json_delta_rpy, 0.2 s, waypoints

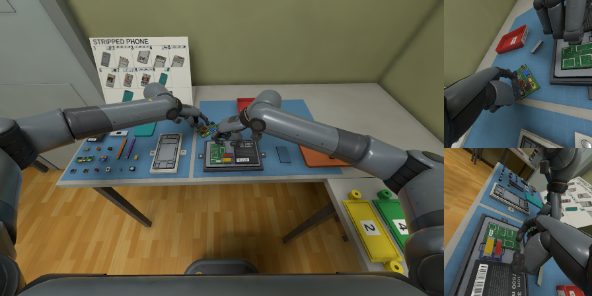R 533 -22 847, 0 2 -100, 34 94 2, 12, tips 17 27 108, 26 66 109, 6 44 75, -13 40 66. L 639 117 820, -3 3 -100, -67 74 4, 0, tips 35 -77 95, 30 -113 119, 6 -40 65, -13 -38 59. Base. Head 0 52. Camera 124 -1 1338, 62 0 -78, -1 -100 0

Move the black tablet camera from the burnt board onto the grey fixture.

{"right": {"position": {"x": 80.1, "y": 9.6, "z": 0.0}, "rotation": {"roll": 0.0, "pitch": -0.4, "yaw": -17.3}, "grip": 0.08, "thumb": {"thumb_x": 0.0, "thumb_y": 1.8, "thumb_z": -0.1}, "index": {"index_x": -0.8, "index_y": -3.4, "index_z": -0.3}, "middle": {"middle_x": 0.0, "middle_y": 0.0, "middle_z": 0.1}, "ring": {"ring_x": 0.0, "ring_y": 0.0, "ring_z": -0.1}}, "left": {"position": {"x": -0.6, "y": 0.8, "z": -7.7}, "rotation": {"roll": 0.7, "pitch": 0.8, "yaw": -0.7}, "thumb": {"thumb_x": 0.5, "thumb_y": 0.0, "thumb_z": 0.0}, "index": {"index_x": -0.1, "index_y": 3.7, "index_z": 1.8}, "middle": {"middle_x": 0.0, "middle_y": 0.4, "middle_z": 0.6}, "ring": {"ring_x": 0.2, "ring_y": 0.1, "ring_z": 0.4}}, "base": {"forward": 0.0, "left": 0.0, "turn_left": -0.1}, "head": {"pan": 0.0, "tilt": -0.1}}
